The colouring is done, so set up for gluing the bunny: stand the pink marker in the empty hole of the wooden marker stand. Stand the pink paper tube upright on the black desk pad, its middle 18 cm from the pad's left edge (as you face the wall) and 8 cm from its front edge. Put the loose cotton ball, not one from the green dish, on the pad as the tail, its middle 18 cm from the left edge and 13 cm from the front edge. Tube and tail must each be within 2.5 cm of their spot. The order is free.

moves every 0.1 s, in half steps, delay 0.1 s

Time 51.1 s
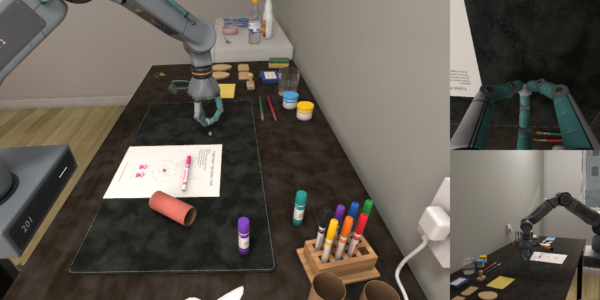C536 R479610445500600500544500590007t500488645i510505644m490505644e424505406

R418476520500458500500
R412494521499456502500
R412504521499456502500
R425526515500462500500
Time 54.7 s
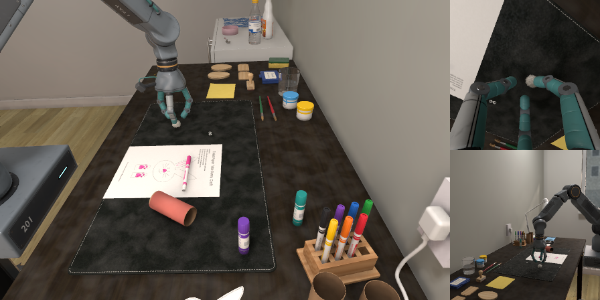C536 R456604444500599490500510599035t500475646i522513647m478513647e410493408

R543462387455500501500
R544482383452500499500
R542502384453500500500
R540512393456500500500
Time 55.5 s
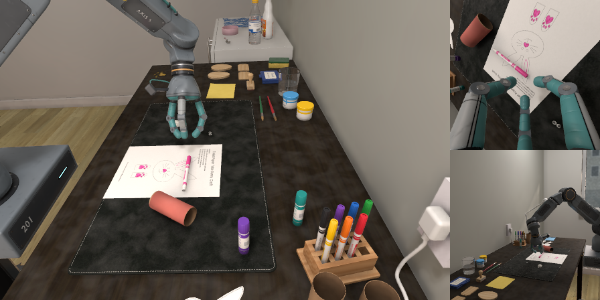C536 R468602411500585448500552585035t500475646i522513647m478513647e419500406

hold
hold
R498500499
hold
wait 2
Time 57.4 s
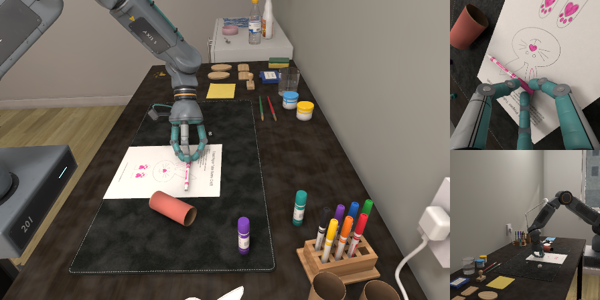C536 R469615402500585447499553585017t500483647i514508646m486507646e424504405

Rm497503501
Ri503502501
Rt500505500i498499501m502500501
Ri497499501m503499501
Rt500505500
Rt500504500i495498500m505498500
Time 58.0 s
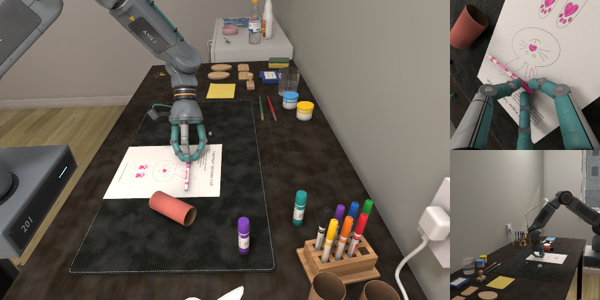C536 R469614403500585447499553585014t500486647i513507647m486507647e424504405

Rt500503499i496499498m504499498
Rt500505498i493497497m507497497
Rt500505498m507497497
Rt500505498i493497497
hold
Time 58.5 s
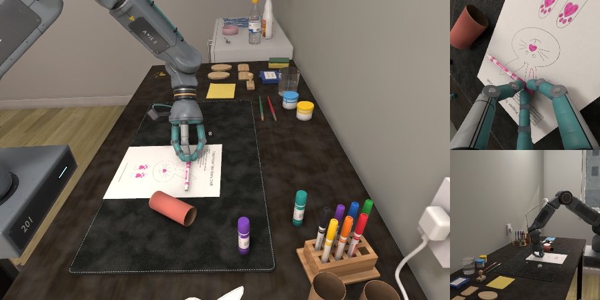C536 R469614403500585447499553585008t500489646i511505647m489505646e424504405

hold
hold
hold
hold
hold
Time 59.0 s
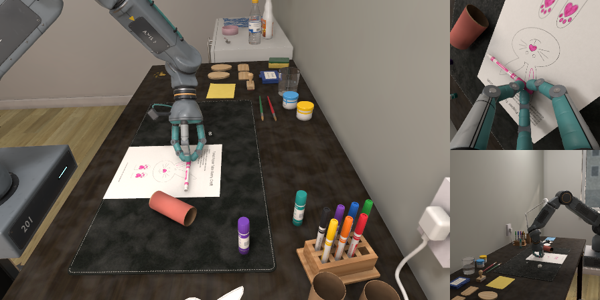C536 R469614403500585447499553585007t500490646i511505647m489505647e424504405

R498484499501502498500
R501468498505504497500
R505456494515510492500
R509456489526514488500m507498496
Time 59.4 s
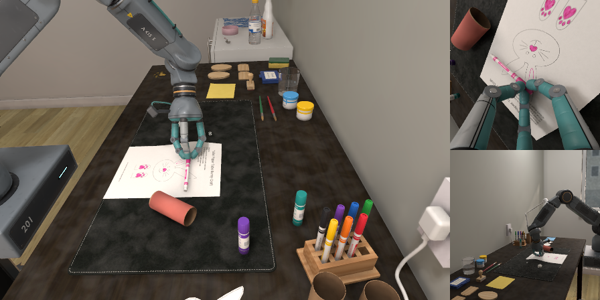C536 R469611403501586450502550586003t500492645i509504646m490504646e422501403

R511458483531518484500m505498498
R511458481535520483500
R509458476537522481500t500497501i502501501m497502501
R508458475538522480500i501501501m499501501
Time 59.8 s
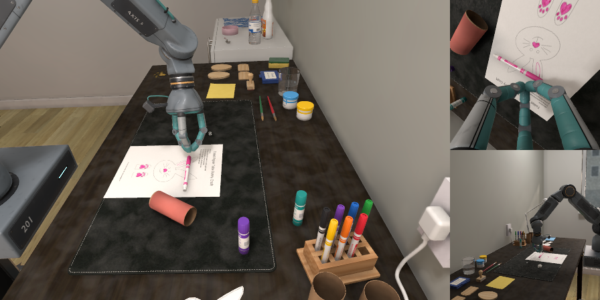C536 R471605401504594465514534593000t500492645i507504645m493504645e419493395

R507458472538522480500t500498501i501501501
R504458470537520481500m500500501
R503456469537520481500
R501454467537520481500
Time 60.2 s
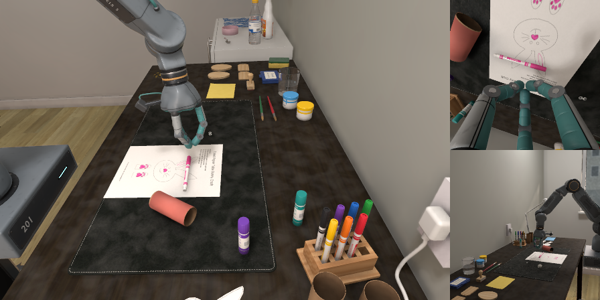C536 R473598397513598486529510595004t500490646i509505646m491505647e413483384

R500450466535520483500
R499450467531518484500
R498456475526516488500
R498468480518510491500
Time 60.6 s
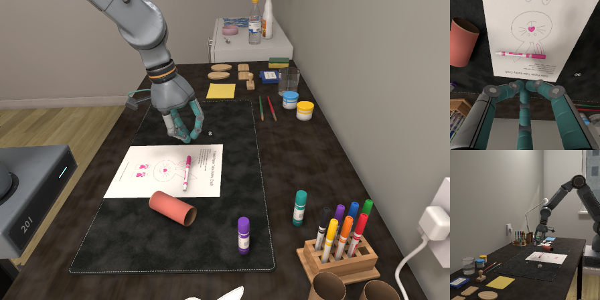C536 R473590392522597504540487591004t500490646i509505646m491505647e404476374

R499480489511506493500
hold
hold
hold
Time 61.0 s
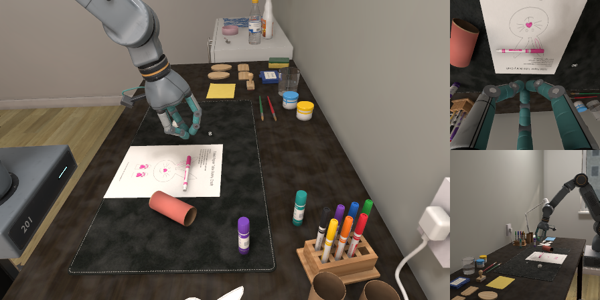C536 R473586390526596509543480588004t500490646i509505646m491505647e400473370

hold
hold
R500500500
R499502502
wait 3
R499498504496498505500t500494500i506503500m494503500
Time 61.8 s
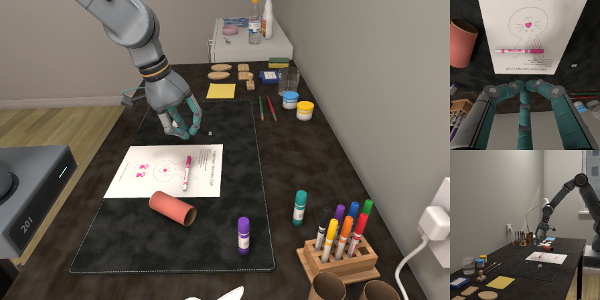C536 R473587390526596509543480588004t500490646i509505646m491505647e400473370

R499498510491494511500t500492500i507504500m493504500
R499498517484488516500
R496500523478484520500m497502500
R496504530474482522500
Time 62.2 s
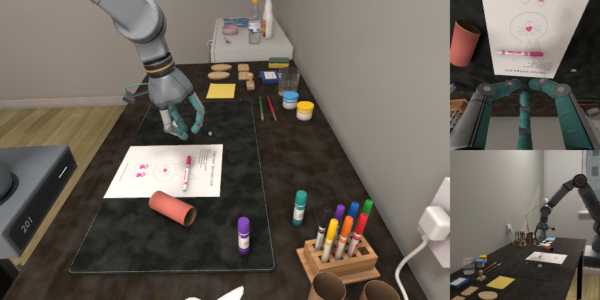C536 R472587393518598503539490592019t500482646i515509646m485509647e403475373

R496510533469480524500
R495514535468478523500
R495518535466478521500
R493524536465478520500
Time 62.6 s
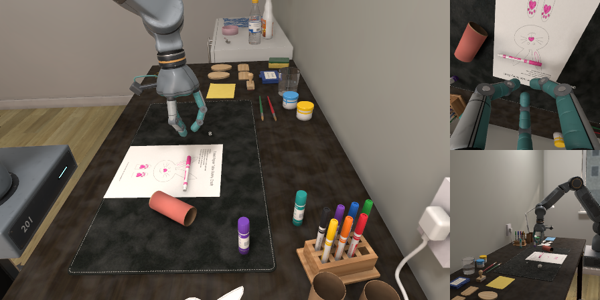C536 R471589398506599488528510595020t500482646i516509646m485509647e408479380

R493530539465478517500
R493536539463476516500
R492540538463476513500
R492542535464476509500
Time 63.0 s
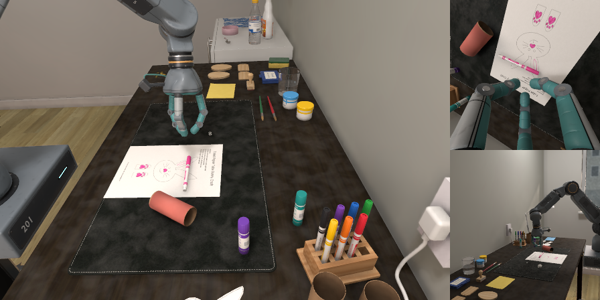C536 R470594404499594467513533593020t500482646i516509646m485509647e415488391

R491540532468478507500
R494534526475484502500
R495526519483488501500
R497514510490494499500
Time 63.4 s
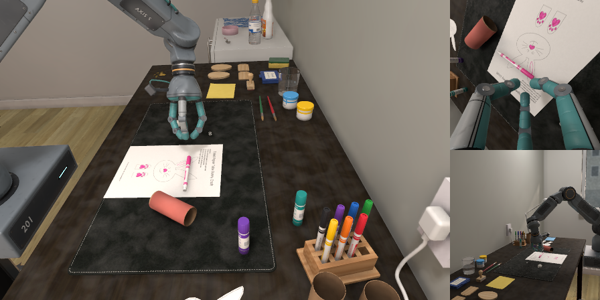C536 R469601409500586450500550586020t500482646i516509646m485509647e418497403

hold
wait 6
R500498497
R500496494
hold
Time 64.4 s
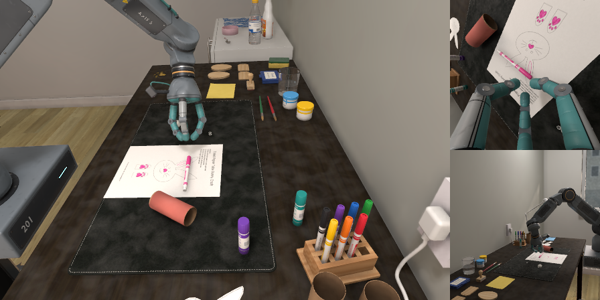C536 R469602410501585447499553585020t500482646i516509646m485509647e419500406

hold
hold
R501510490t500501500
R500522479t500506497i492495496m509495496
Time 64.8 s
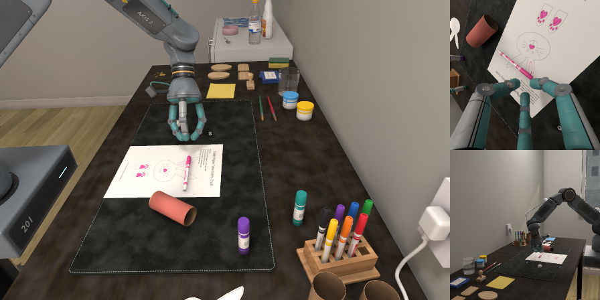C536 R469602409501585447499553585020t500482646i516509646m485509647e419499406

R500538469t500502500i498499500m502499500
R500546463t500508497i490494495m511494495
R500546466t500499502i502501502m498501502
R499540476t500505498i493496497m508495496
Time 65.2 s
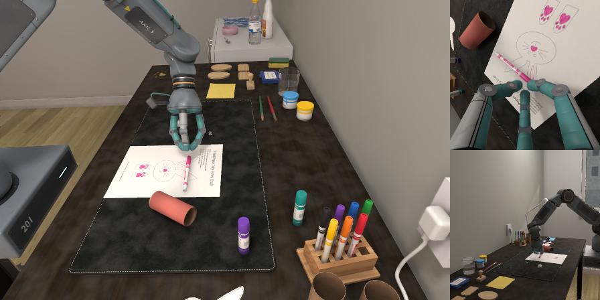C536 R469609404501585447499553585005t500488644i509505644m492505644e421501405

R500530487500498500500t500496502i505503503m495503503
R501522493m495503502
hold
hold
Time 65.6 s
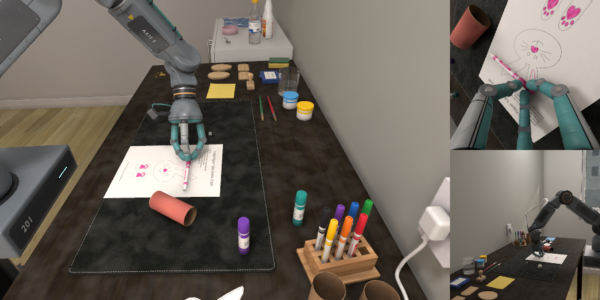C536 R469614402501585447498553585012t500485646i512506646m489506646e423503405

Rm498502501
Rm499502501
Ri501501501
Rm500502501
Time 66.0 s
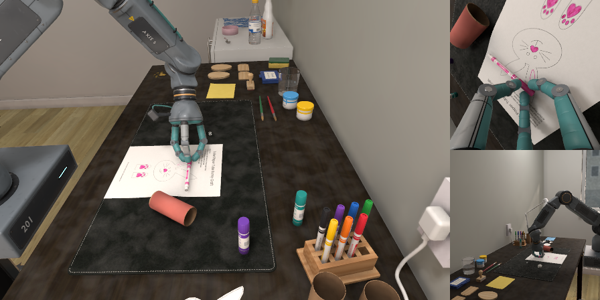C536 R469615402501585447498553585014t500484647i513507646m486507646e424504405

Rm500503501
hold
Ri501502501
Rt500505500i496498500m500502500
Rm500501500
Rt500503500i498499500m501500500
Rt500503498i495498497m507497498
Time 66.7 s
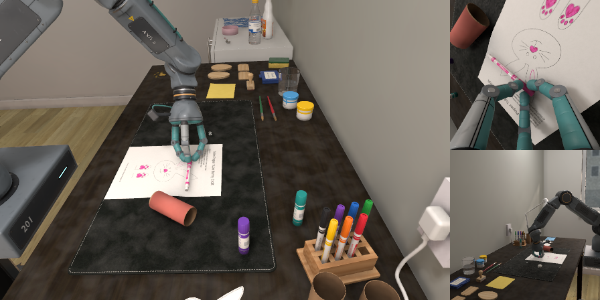C536 R469615402501585447498553585010t500488647i511506647m486507646e424504405

R500500497t500505497i493496496m510496496
hold
Rm508497497
hold
